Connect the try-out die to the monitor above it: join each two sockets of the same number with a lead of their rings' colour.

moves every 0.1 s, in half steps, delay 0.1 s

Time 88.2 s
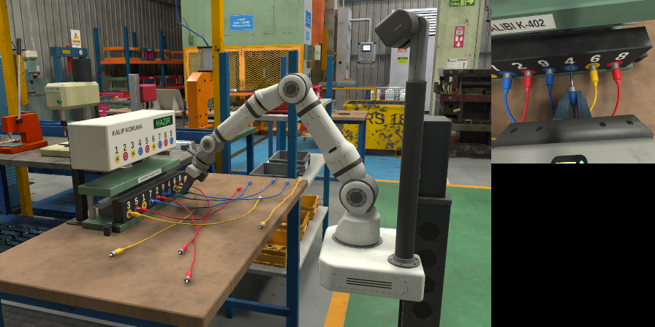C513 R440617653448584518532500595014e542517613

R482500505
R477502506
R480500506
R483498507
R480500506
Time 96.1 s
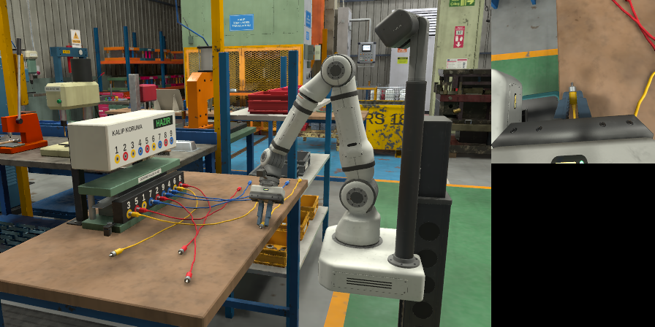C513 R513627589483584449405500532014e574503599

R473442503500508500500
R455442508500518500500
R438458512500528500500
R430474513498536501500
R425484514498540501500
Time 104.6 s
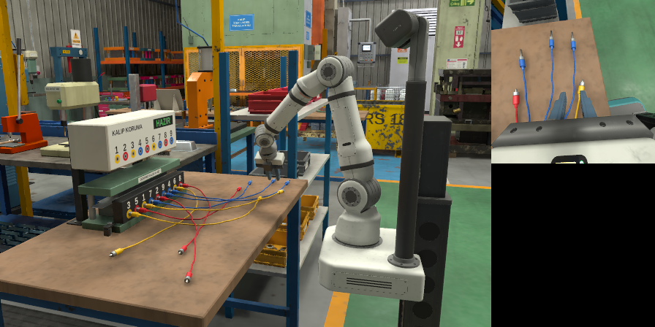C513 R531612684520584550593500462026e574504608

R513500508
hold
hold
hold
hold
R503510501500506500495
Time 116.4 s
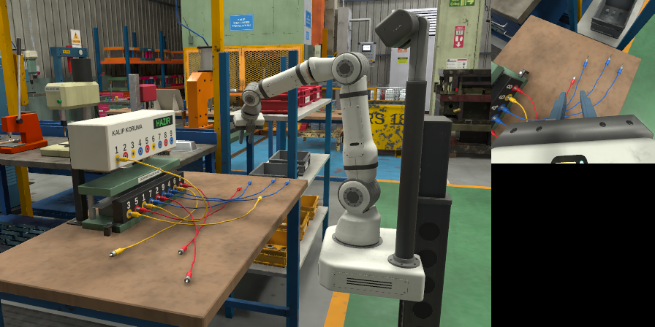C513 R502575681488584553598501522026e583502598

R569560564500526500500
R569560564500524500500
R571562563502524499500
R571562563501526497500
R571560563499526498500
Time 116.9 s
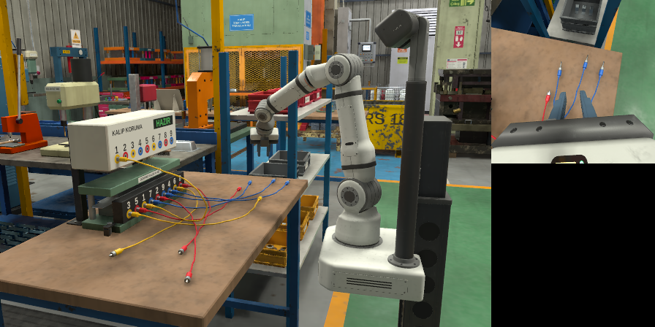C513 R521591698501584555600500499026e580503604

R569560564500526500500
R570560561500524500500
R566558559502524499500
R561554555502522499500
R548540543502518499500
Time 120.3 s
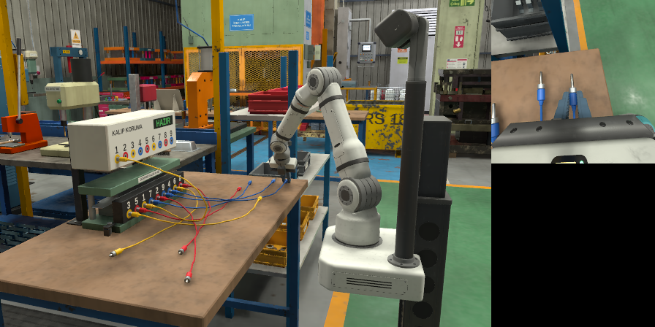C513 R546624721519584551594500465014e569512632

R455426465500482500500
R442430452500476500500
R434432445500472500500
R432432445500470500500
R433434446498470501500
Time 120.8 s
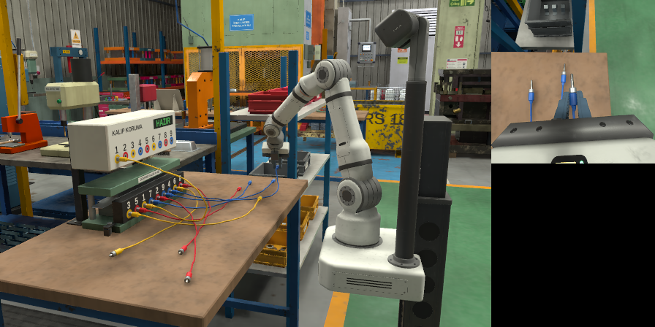C513 R534605711510584554598500481014e574506617

R433434446498470501500
R432434445500470500500
R432434445500470500500
R432434445498470501500
R432434445498470501500
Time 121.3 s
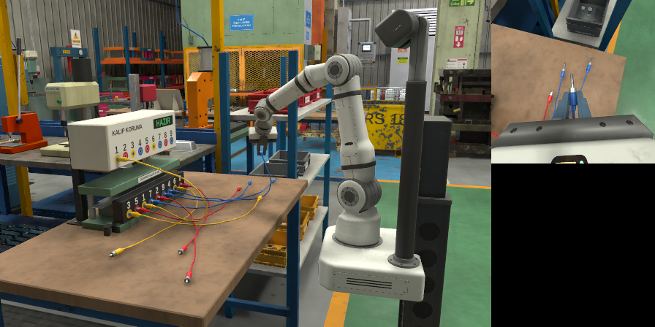C513 R516587696495584555600500509014e580503605

R432436442500470500500
R429438441500470500500
R427444441500470500500
R424452437498470501500
R421460432498468501500
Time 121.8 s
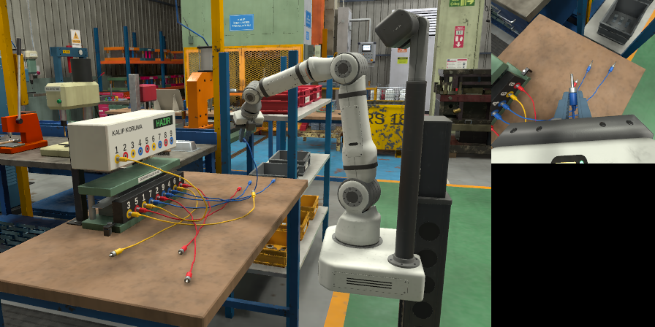C513 R497570681481584551593499536014e582502599

R420466431499468503500
R419476429500468500500
R416484429500468500500
R415492427498470501500
R417498426498470501500
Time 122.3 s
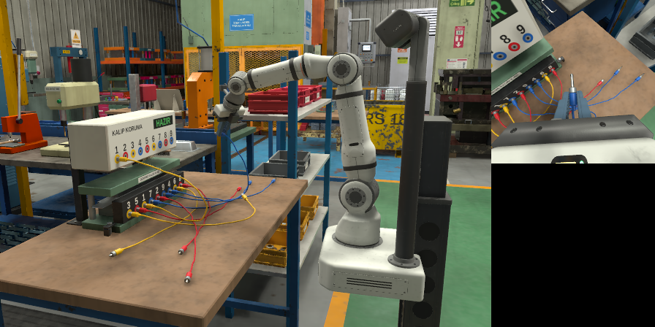C513 R475562662467584543579499562014e578502598

R417502426500470500500
R415504427501470502500
R417504426499470503500
R418504425498470501500
R418504425500470500500
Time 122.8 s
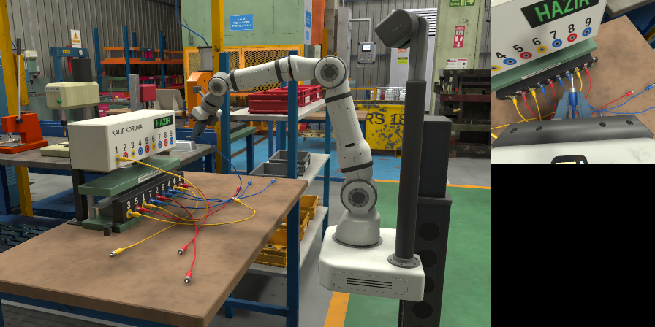C513 R452562642456584532559500581014e567505599

R417504426500470500500
R418506432498472501500
R424514440498474501500
R436528466498482501500
R451538492
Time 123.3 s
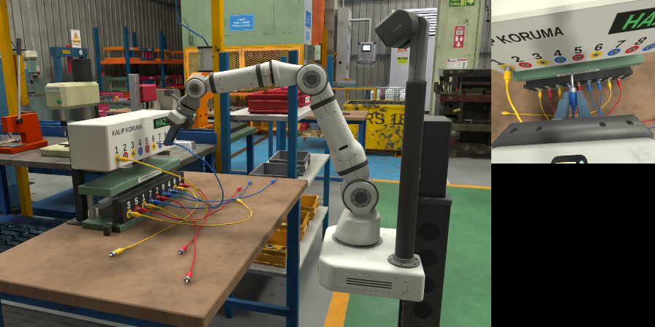C513 R432564625450584521538500593014e552510598

R464532507501498502500
R474518508
R484504506
hold
hold
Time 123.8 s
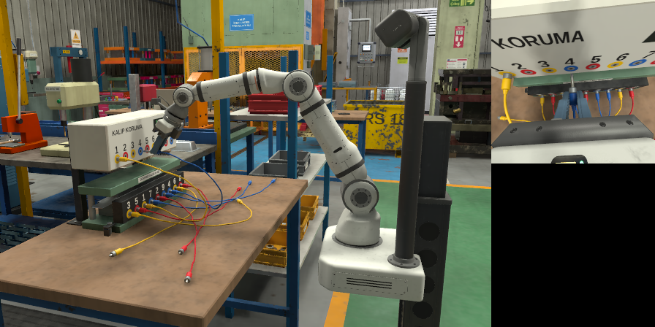C513 R421571623449584518532500595014e543515599

hold
hold
R500500500
hold
R494500502
R485498503
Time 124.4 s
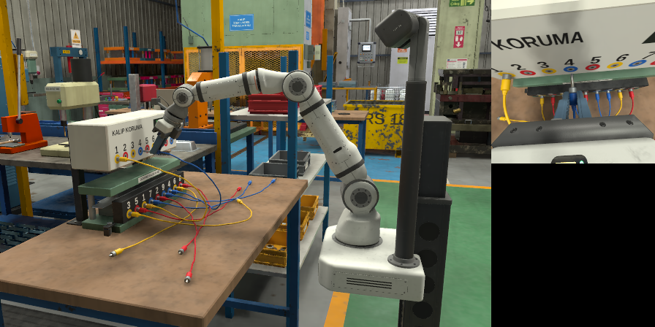C513 R421571623448584518532500595014e543515599

R482498505
R483500507
R483500507
R483498507
R483498507
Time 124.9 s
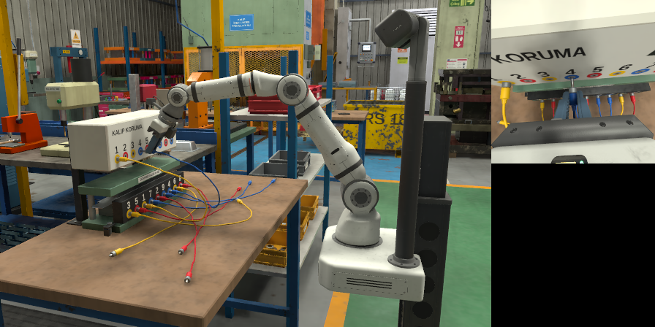C513 R417571625449584518532500595014e538517600

R483498507
R478500507
R478500507
R475500509
R471500510501500504500
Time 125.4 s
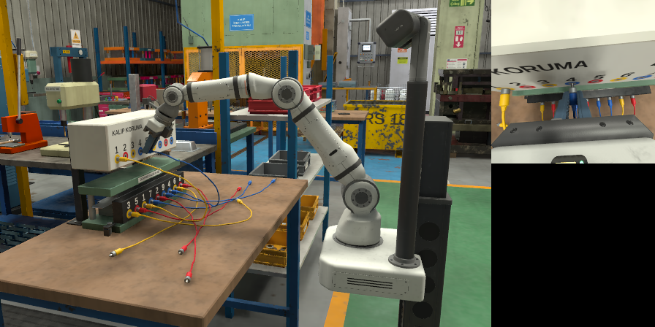C513 R413571626450585517532500595014e534521601

R475500509
hold
R491500504
R498500501
R504498499
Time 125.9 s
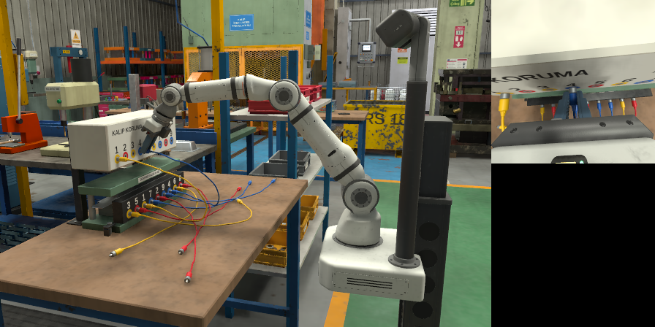C513 R411571626450585517532500595014e532522601

R508498497
hold
hold
R508498497499500498512
hold
hold
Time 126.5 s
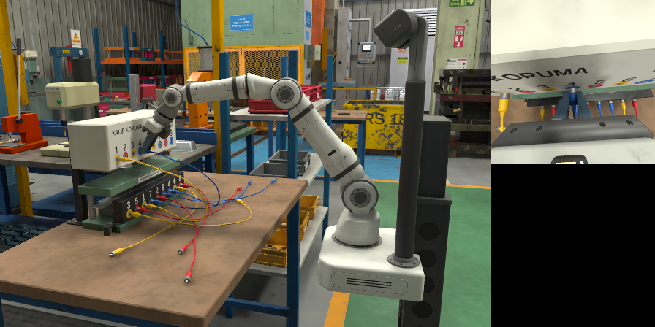C513 R411571626448584518532500595014e534521601

hold
hold
hold
R506492498
R517478496
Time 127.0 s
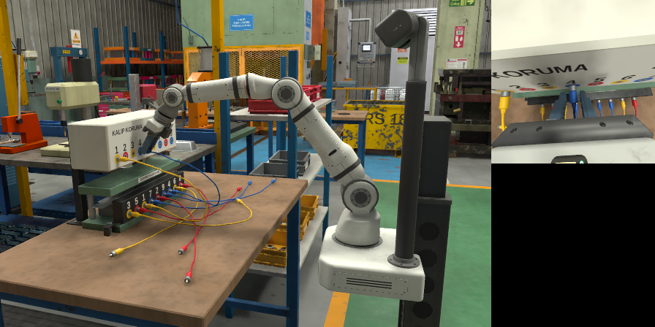C513 R412571626449584517532500595026e534520601

R528462488500498500500
R538450474500496500500
R544454454500488500500
R541472424500476500500
R538490402500466500500
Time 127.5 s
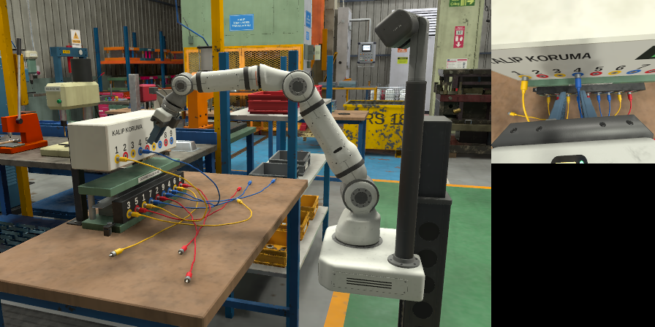C513 R421561618447584514526500597026e543515599

R534498393500462500500
R535498390500462500500
R535500390500462500500
R535500390499462498500
R536500392499462498500
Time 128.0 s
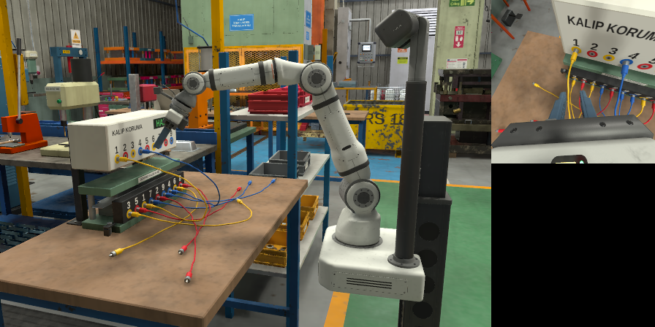C513 R430560589445584496492500600026e554509592

R536500392500462500500
R536500392500462500500
R536502392499462498500
R535510397497460499500
R534520403498460501500
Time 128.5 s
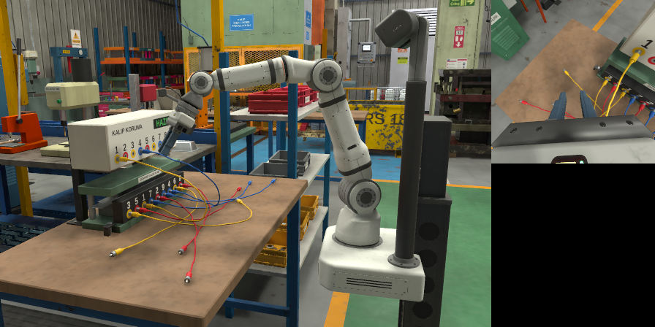C513 R439561563450584479461500592026e560506587

R531530407500462500500
R531542410499462498500
R530554415499462498500
R530564422500462500500
R529572428500462500500
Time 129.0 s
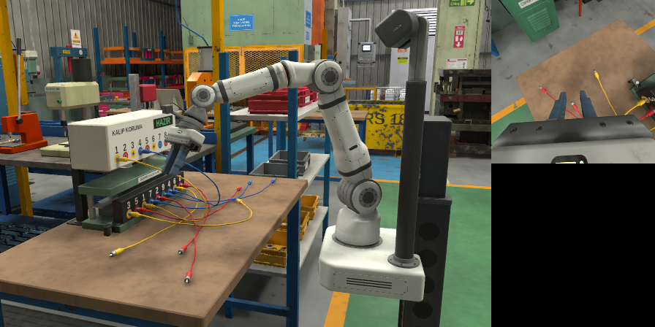C513 R448572536462584461429500570026e559507583

R528580431500462500500
R526584432497462499500
R526584432497462499500
R528584433500462500500
R527582436500462500500
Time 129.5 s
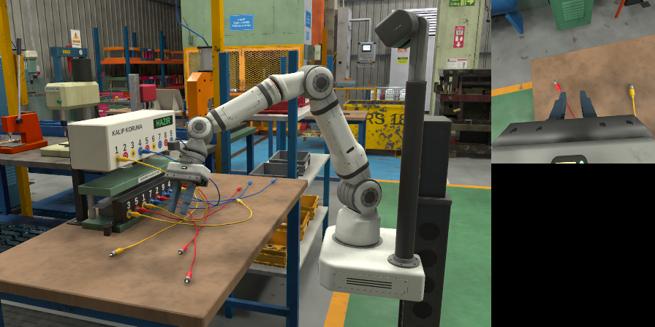C513 R456594517478584450409500541026e551511577

R525578437500464500500
R522570447500468500500
R517550460500476500500
R510530476500486500500
R505512489498494501500
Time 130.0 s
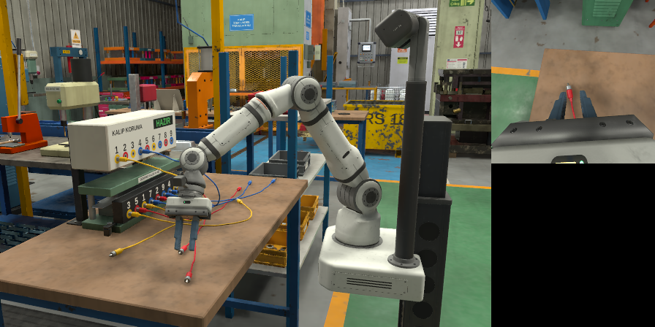C513 R461611503493584446401500514026e541519569

R502504496
R500500500500500500500
hold
hold
hold
R502512496500496500500
